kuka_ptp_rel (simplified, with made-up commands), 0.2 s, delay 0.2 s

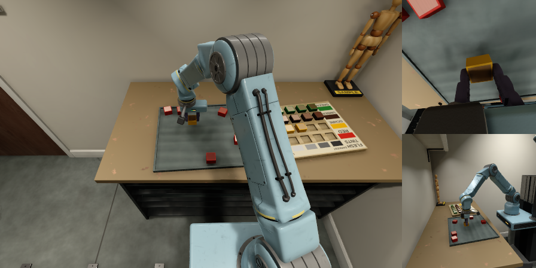R joints -19 43 7 91 -21 53 14, 581 226 72, 1 1 -100, 1 -100 -1, 35. Torso joints 480. Base. Camera 16 183 662, 63 -1 -78, -2 -100 0

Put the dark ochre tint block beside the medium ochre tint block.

PTP_REL {A1 4.73, A2 -1.93, A3 -0.06, A4 3.63, A5 0.09, A6 -2.10, A7 -4.32}
GRIP(0.0)
